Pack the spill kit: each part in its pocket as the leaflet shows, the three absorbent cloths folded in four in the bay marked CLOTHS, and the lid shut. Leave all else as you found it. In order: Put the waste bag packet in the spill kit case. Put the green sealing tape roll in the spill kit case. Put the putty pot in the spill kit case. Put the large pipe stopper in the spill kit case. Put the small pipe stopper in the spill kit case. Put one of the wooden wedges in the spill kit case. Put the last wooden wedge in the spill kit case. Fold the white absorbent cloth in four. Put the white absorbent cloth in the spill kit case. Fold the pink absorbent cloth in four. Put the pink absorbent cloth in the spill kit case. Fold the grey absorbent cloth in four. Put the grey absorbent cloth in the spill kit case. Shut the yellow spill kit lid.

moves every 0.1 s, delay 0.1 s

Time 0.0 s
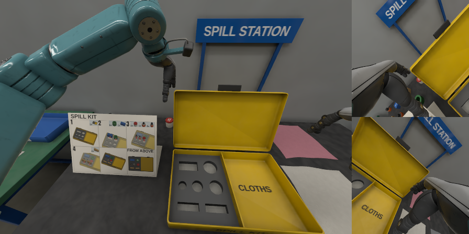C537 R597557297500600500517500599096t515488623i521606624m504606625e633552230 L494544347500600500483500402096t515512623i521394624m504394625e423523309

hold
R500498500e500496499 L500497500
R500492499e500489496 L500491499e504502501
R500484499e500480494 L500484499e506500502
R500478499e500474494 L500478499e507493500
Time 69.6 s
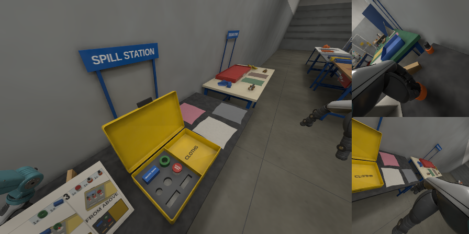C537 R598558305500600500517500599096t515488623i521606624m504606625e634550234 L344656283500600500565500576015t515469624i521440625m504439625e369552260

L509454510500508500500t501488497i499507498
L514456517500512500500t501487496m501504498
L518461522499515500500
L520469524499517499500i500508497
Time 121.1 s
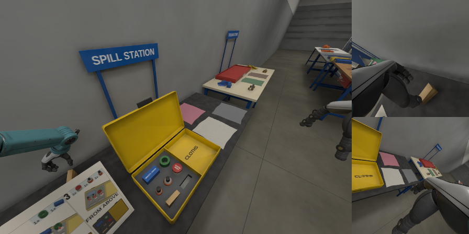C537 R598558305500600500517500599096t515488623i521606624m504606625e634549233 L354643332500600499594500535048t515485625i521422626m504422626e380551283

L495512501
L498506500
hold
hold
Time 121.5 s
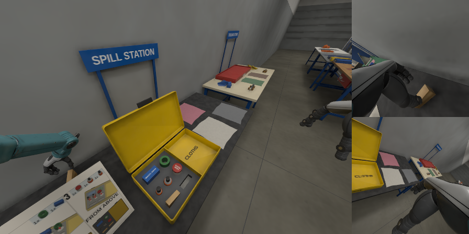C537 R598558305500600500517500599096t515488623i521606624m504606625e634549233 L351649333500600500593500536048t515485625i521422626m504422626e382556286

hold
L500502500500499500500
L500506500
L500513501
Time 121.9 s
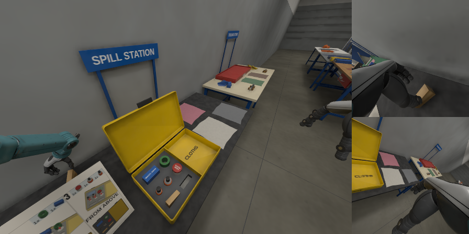C537 R598558305500600500517500599096t515488623i521606624m504606625e634549234 L351650333500600500593500537048t515485625i521422626m504422626e383556286

L499518500
L499522500
L499524500
L500522500
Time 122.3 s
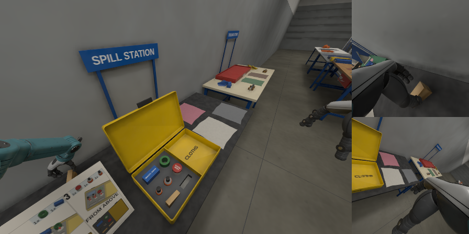C537 R598558305500600500517500599096t515488623i521606624m504606625e634549233 L351658333500600500593500537048t515485625i521422626m504422626e386561288

L500518500
L500512500
L500507500
hold
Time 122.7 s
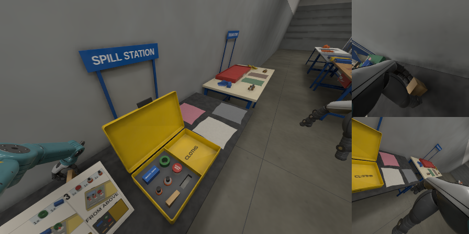C537 R598558305500600500517500599096t515488623i521606624m504606625e634549233 L350665333500600500593500537048t515485625i521422626m504422626e391568290

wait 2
Lt500492500i500505500m500506500
hold
Li500505500m500506500
Lt500495500i500506500m500506500
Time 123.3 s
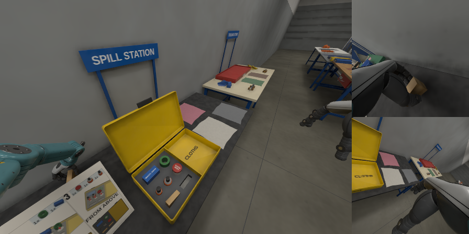C537 R598558305500600500517500599096t515488623i521606624m504606625e634549233 L350665333500600500593500537038t515479625i521425626m504426626e391569290

Lt500495500i500506500m500506500
Lt500495500i500506500m500506500
Lt500495500i500506500m500506500
Lt500495500i500506500m500506500
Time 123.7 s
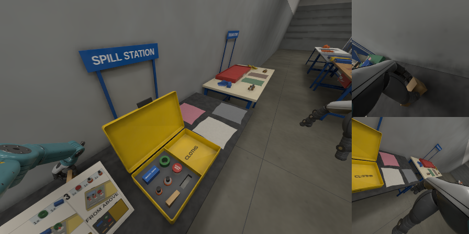C537 R598558305500600500517500599096t515488623i521606624m504606625e634549233 L350665333500600500593500537026t515474625i521432626m504433626e391569290

Lt500499500i500506500m500501500
Lt500496499i500503499m500502499
Lt501487497i500506498m500504498
Lt502480493i500510496m500507497
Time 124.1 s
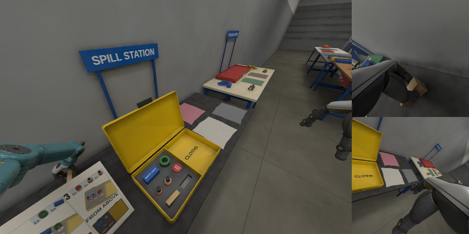C537 R598558305500600500517500599096t515488623i521606624m504606625e634549233 L350665333500600500593500537021t515473625i521437626m504436626e391569290

Lt502478493i500512496m500507497
Li499513496m500509497
hold
hold
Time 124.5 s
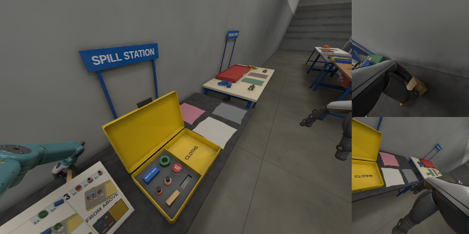C537 R598558305500600500517500599096t515488623i521606624m504606625e634549233 L350665333500600500593500537018t515470624i521437625m504437626e391569290

hold
hold
L500495500
L500488500
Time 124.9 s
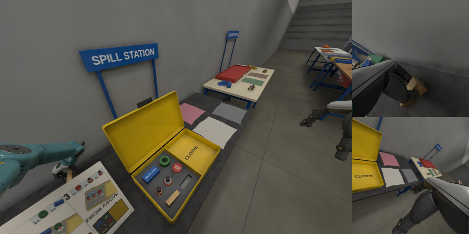C537 R598558305500600500517500599096t515488623i521606624m504606625e634549233 L351665333500600500593500537018t515470625i520437626m504437626e391569290

L501476500500501500500
L503465500500503500500
L506457500500508500500
L509455499499512500500
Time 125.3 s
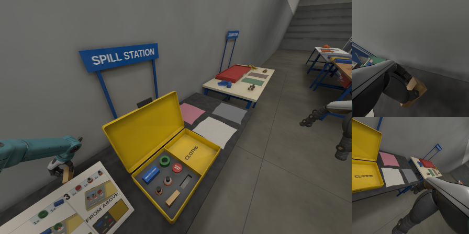C537 R598558305500600500517500599096t515488623i521606624m504606625e634549233 L351653333500600500594500534018t515470625i520437626m504437626e385560287

L512461499499516500500
L515469499500518500500
L515475499500519499500
L515476499499520499500
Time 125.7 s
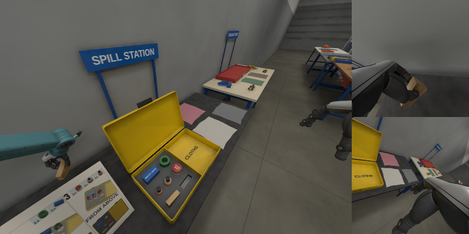C537 R598558305500600500517500599096t515488623i521606624m504606625e634549233 L357638332499600500599501510018t515470625i520437626m504437626e375549276

L515477498499520500500
L515477498500519500500
L515477499500519500500
L515476499500519499500
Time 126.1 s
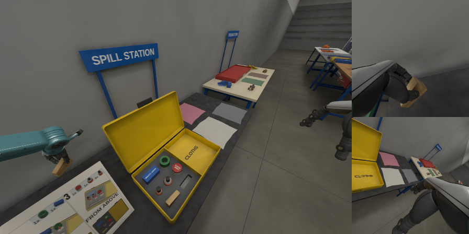C537 R598558305500600500517500599096t515488623i521606624m504606625e634549233 L363628332499600500598501481018t515470625i520437626m504437626e370546266

L515476499500519499500
L515477499500519500500t500479493
L515477499500519500500
L515477499500519500500e497502479
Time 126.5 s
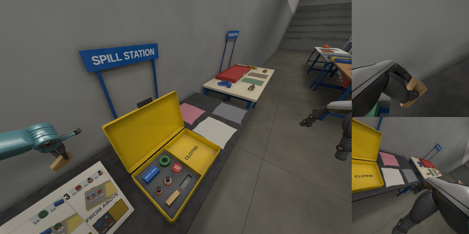C537 R598558305500600500517500599096t515488623i521606624m504606625e634549233 L370618331499600500589501454018t515470624i520437626m504437626e367545256

L515478498499519500500e497503480
L516479498499519499500e498504481
L517481497500519499500
L517483496500519500500
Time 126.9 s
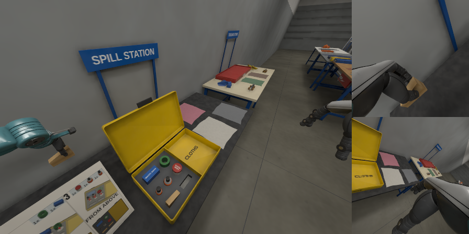C537 R598558305500600500517500599096t515488623i521606624m504606625e634549234 L376608330500600500572500431018t514470624i520437626m504437626e366546248

L517484496500519500500
L518485496500520499500
L519487495500520499500
L519488494500519500500
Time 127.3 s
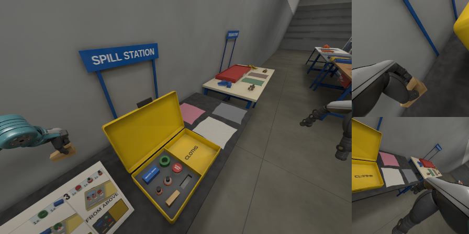C537 R598558305500600500517500599096t515488623i521606624m504606625e634549233 L384601329500600500549500413018t514470624i520437626m504437626e365547241

L520488494500519500500
L520489494500519500500
L519489494499519500500
L519489494499519499500e500504493
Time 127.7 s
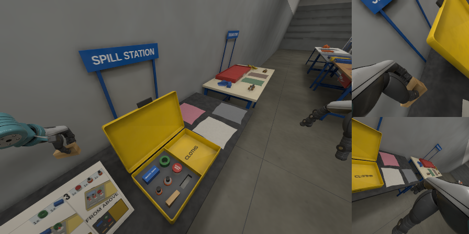C537 R598558305500600500517500599096t515488623i521606624m504606625e634549234 L393596326499600500523500403018t514470624i520437626m504437626e366547237

L520489494500519499500
L520489494500519500500
L520489494500519500500
L520489493500519499500
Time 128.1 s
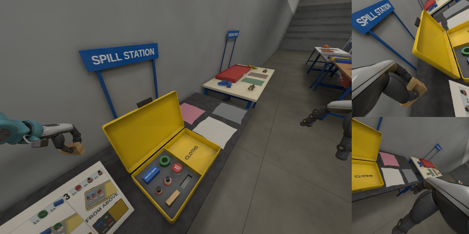C537 R598558305500600500517500599096t515488623i521606624m504606625e634549234 L401591323499600500494500400018t514470624i520437626m504437626e366547235

L519489493499519499500
L519489494500520500500
L520490495500520500500
L521491495500519500500
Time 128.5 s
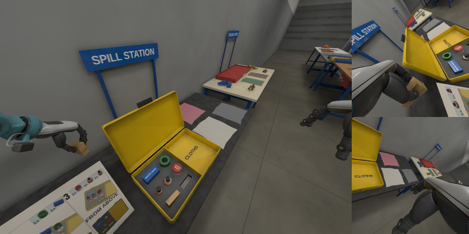C537 R598558305500600500517500599096t515488623i521606624m504606625e634549234 L410587321499600500466500406018t514470624i520437626m504437626e366547235

L523493495499519500500
L525497496499519500500
L528501498500519499500
L530505499500519499500
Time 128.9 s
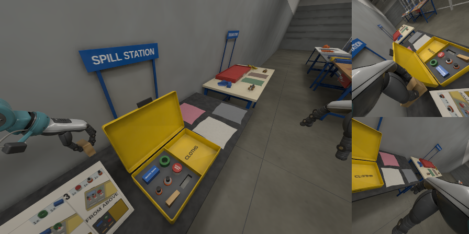C537 R598558305500600500517500599096t515488623i521606624m504606625e634549234 L420584319499600500441499419018t514470624i520437626m504437626e365546240

L532509499500519500500
L533512500500519500500
L535515501500520500500
L537517502499519499500
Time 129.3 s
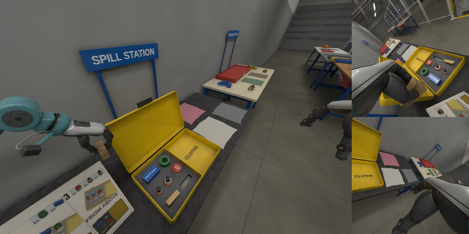C537 R598558305500600500517500599096t515488623i521606624m504606625e634549234 L434589319499600500420499439018t514470624i520437626m504437626e366544250

L539518503500519499500
L539519503500519500500
L538519502500519500500e516496542
L538519502500519500500e520494542
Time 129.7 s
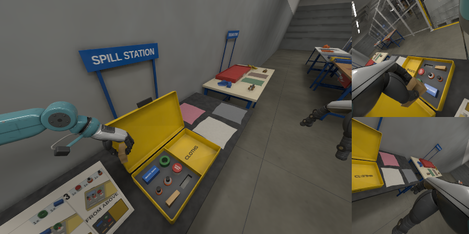C537 R598558305500600500517500599096t515488623i521606624m504606625e634549234 L450597320499600499406499465018t514470624i520437626m504437626e371542267

L538519503501519499500
L539520502500519499500
L539521502500519500500
L539521502500519500500
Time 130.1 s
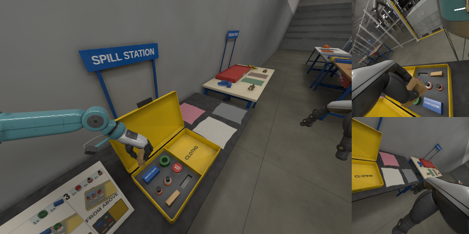C537 R598558305500600500517500599096t515488623i521606624m504606625e634549234 L467605321500600499400500493018t514470624i520437626m504437626e381541285

L538522501500519500500
L538523501500519499500
L539524501501519499500
L539525500501519500500e545517526
